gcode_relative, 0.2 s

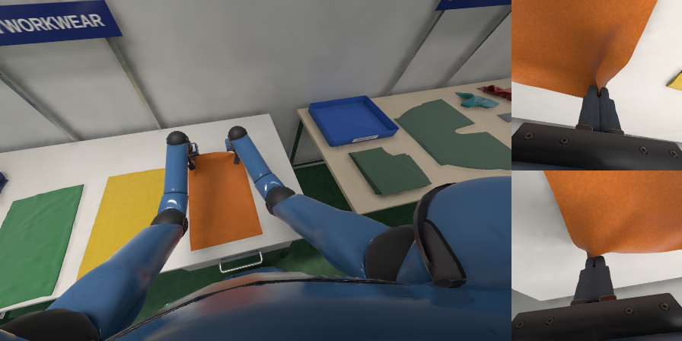R 736 -41 898, 49 6 -87, -5 100 4, 2. L 726 176 898, 41 2 -91, -4 100 0, 4. Base. Head -12 55. Camera 101 -15 1596, 56 -12 -82, -21 -98 0

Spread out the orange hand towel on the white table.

T1 G91 G1 X-16.0 Y-1.6 Z20.2 A-0.2 B0.0 C0.1 S0.0
T2 G91 G1 X-16.4 Y-0.7 Z20.0 A0.0 B-0.9 C-0.2 S0.0
